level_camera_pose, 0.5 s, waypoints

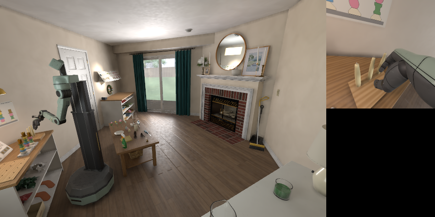R -1744 702 1666, -19 93 -30, -86 -1 51, 17, tips 20 31 148, 20 82 150, 8 52 89, -14 49 79. Base. Camera 853, -1 29 96, 100 4 0
R064676666481593470414499551017t500500500i500500500m500500500r500500500 B500500500

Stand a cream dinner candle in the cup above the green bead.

R053685683470587462421499561020t499498501i499502501m500500501
